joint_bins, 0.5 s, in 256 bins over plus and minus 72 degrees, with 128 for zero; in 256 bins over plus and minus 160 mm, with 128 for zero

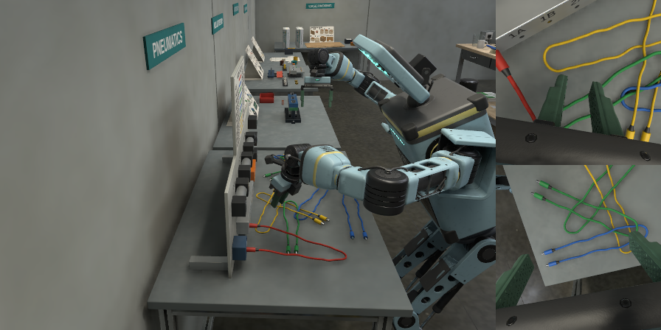R joints 141 78 -83 103 116 -110 -53, 404 -415 286, 2 25 -97, 100 -4 1, 110. L joints 121 44 -94 101 87 -66 17, 577 163 111, 30 -27 -92, -67 -75 0, 26. Torso joints 407. Base. Camera 595 1331 761, 6 -91 -40, -100 -6 -2

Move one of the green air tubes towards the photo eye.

128 128 128 128 128 128 128 255 124 106 130 109 148 115 58 61 128 128 128 128
